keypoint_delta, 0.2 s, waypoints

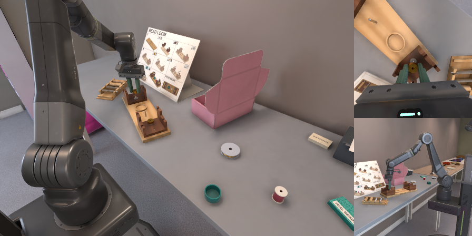R -219 438 829, 0 100 0, -98 0 21, 26. Base. Camera 514, -2 59 80, 100 3 0

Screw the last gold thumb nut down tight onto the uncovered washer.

R500507500491500502509500498 B500500500
